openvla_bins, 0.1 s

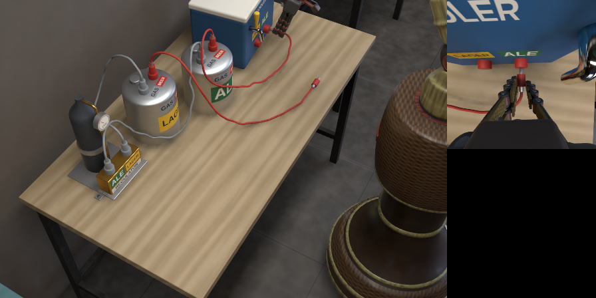R 219 -458 2176, -26 52 82, 40 -71 58, 19. Base. Camera 1460, -1 -64 -77

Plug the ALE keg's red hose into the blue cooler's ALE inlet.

126 126 128 128 128 128 0 128 128 128
